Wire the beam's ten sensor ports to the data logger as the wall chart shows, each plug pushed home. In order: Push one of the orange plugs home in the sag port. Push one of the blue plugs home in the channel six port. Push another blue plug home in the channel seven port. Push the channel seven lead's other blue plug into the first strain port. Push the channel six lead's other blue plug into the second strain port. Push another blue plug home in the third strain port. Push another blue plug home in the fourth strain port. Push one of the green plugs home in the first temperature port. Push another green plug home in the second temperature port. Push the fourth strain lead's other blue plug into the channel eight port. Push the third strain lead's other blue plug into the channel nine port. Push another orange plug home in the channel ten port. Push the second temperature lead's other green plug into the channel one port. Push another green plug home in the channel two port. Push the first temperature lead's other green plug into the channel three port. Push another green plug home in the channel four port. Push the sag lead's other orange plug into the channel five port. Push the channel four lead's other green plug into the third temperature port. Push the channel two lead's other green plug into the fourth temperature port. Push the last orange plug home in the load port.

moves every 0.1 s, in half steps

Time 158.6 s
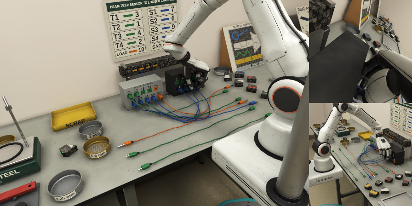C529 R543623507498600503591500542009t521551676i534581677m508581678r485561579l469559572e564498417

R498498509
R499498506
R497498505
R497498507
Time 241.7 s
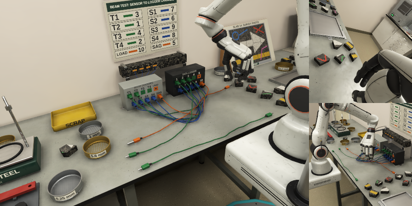C529 R584598473501600503594501465019t521546677i533587678m509587678r486557594l469555585e591486396

hold
hold
hold
R507504486500506500500
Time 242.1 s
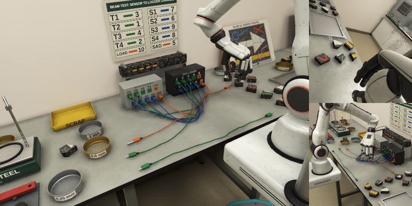C529 R584598473501600503593500464019t521546677i533587678m509587678r486557594l469555585e591486396

R513512473500514500500
R519520457500522500500
R525522446500528500500
R529522436500532500500
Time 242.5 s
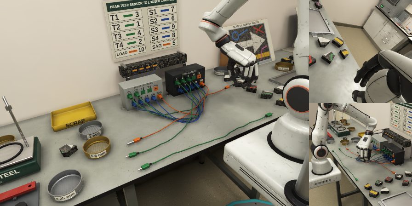C529 R588603463502600504586500448019t521546677i533587678m509587678r486557594l469555585e592485394

R529518435500534500500
R529518435498534500500
R529518436498534500500
R528526439498534500500
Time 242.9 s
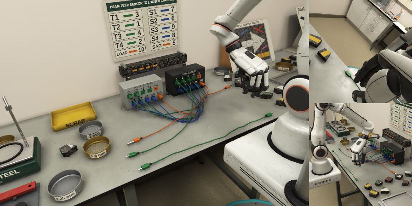C529 R595607449502600504569501428019t521546677i533587678m509587678r486557594l469555585e596484389

R524534442498534500500
R524538448498534500500
R521538453498530500500
R515530464498522500500
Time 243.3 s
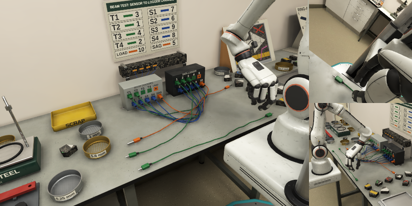C529 R600616438503600502550501413019t521546677i533587678m509587678r486557594l469555585e598483388

R510520478498516502500
R506510489
hold
hold
hold
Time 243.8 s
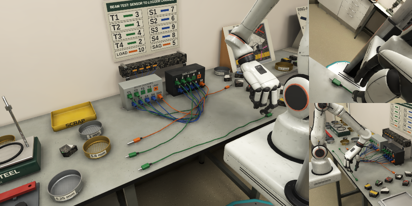C529 R601618436502600502546501411019t521546677i533587678m509587678r486557594l469555585e598484389

hold
hold
R502500502
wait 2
R500500500
hold
R502500500
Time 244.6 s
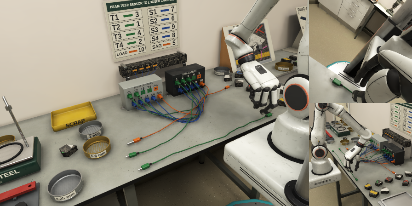C529 R601618437502600502546501411019t521546677i533587678m509587678r486557594l469555585e598484389

R513506505
R525514511
R538520516500502500500
R545522519
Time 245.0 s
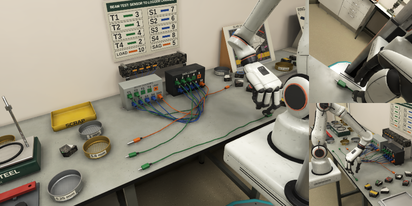C529 R606621439502600502545501411019t521546677i533587678m509587678r486557594l469555585e598484392

R541524520
R532522514
R520522508
R511522504502500498500
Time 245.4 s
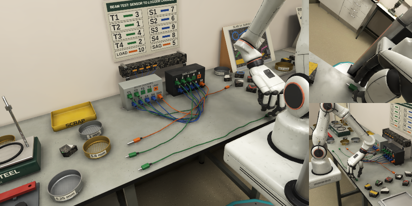C529 R613626442501600501545501411019t521546677i533587678m509587678r486557594l469555585e599486399

R504522501
R500520500
hold
hold
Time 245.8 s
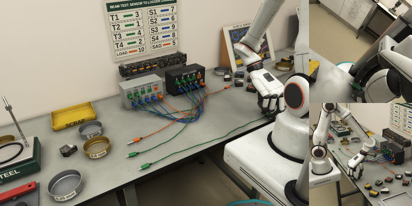C529 R613630443503600502545501411019t521547677i533587678m509586678r486557594l469555585e599487402

R500506500t500502500i500497500m500497500
Rt500504500i500495500m500495500
Rt500505500i500495500
Rt500505500i500495500m500495500
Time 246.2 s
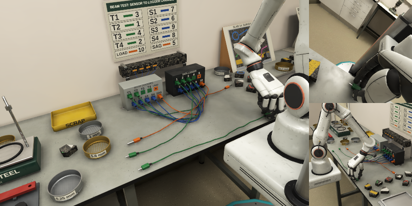C529 R613630443502600502545501411013t521548677i534583678m509582678r486557594l469555585e599487402

Rt500502500i500499500m500499500
Rt501512496i499495498m500495498r500500498l501500498
Rt502523492i498490496m500491495r500500496l501501496
Rt503531488i497486494m499487493r500500496
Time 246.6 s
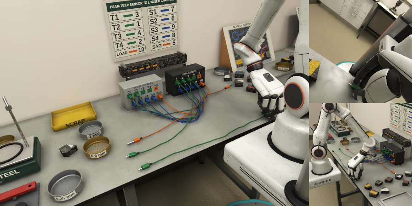C529 R613630443502600503545501411010t521550677i533581678m509581677r486557592l470556583e599487402

R502504498t503529489r500500496l501501496
R501500496t503530489i498486495m499487494r500500496l501501497
R501494496r500501496l501501497
R500482500r500501496l500501497
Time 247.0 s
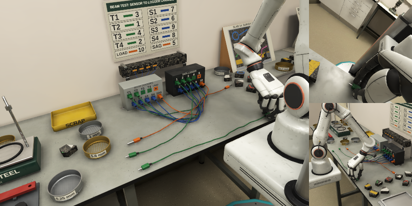C529 R613629443502600502545501411009t521551676i534580678m509581677r486557587l470557578e599487401

R497468505500498500500
R487452515500486500500r500501496l500501497
R475438526500474500500
R466438532500468500500r499501497l500501497
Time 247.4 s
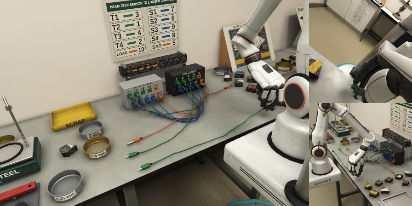C529 R610619446502600503554501416009t521551676i534580678m509581677r486559582l470559574e599485394

R465448536500466498500
R461458539500466498500t504529489r499502498
R458464542500466500500
R454470544500464500500
